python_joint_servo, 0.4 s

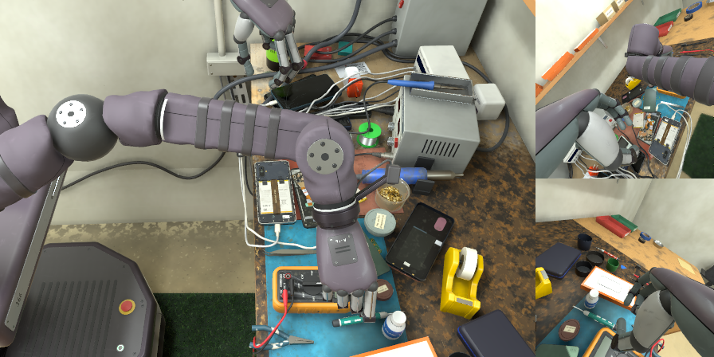R joints -39 89 -91 51 35 70 83, 760 -203 888, 16 2 -99, 11 -99 0, 11, tips 15 22 121, 16 62 123, 7 35 80, -9 32 70, -22 31 62. L joints -19 17 1 92 -15 43 -7, 622 120 1060, -1 1 -100, -87 50 1, 34, tips 15 -17 139, 23 -66 141, 7 -67 140, -9 -32 70, -22 -32 63. Torso joints 423. Camera 605 -506 1549, 3 63 -78, 100 -4 1
right.servo_j([-0.687, 1.554, -1.584, 0.887, 0.616, 1.223, 1.443])
right.gripper.move(0.011)
right.move_thumb(0.015, 0.022, 0.121)
right.move_index(0.016, 0.062, 0.123)
right.move_middle(0.007, 0.035, 0.080)
right.move_ring(-0.009, 0.032, 0.070)
right.move_little(-0.022, 0.031, 0.062)
left.servo_j([-0.333, 0.290, 0.015, 1.609, -0.263, 0.748, -0.127])
left.gripper.move(0.034)
left.move_thumb(0.015, -0.017, 0.139)
left.move_index(0.023, -0.066, 0.141)
left.move_middle(0.007, -0.067, 0.140)
left.move_ring(-0.009, -0.032, 0.070)
left.move_little(-0.022, -0.032, 0.063)
torso.move(0.423)

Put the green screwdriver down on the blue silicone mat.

finish()
